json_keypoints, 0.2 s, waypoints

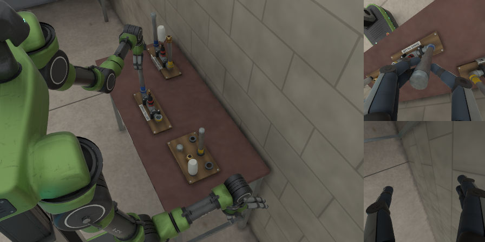R 582 -235 947, 55 -11 -83, 82 -13 56, 126, tips 0 -75 146, 12 74 147, -12 74 147. L 498 693 985, -10 -15 -98, 53 83 -18, 17, tips 0 19 144, 12 -16 146, -12 -14 145. Base. Camera 154 -593 2129, 26 58 -78, 90 -43 -1
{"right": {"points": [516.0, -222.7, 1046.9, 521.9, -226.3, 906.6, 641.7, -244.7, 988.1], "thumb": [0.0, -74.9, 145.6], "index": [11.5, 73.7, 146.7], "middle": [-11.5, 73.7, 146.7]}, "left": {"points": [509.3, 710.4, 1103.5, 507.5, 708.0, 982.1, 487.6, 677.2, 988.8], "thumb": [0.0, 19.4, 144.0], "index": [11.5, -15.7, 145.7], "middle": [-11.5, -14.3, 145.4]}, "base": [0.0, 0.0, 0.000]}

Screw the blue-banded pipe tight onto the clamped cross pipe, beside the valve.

{"right": {"points": [515.9, -222.6, 1047.0, 521.7, -226.2, 906.7, 641.6, -244.5, 988.2], "index": [11.5, 73.6, 146.8], "middle": [-11.5, 73.6, 146.8]}, "left": {"points": [504.9, 713.0, 1104.4, 504.0, 711.3, 982.7, 489.2, 674.9, 989.9], "thumb": [0.0, 22.0, 144.0], "index": [11.5, -17.2, 145.8], "middle": [-11.5, -16.3, 145.5]}, "base": [0.2, 0.1, 0.000]}
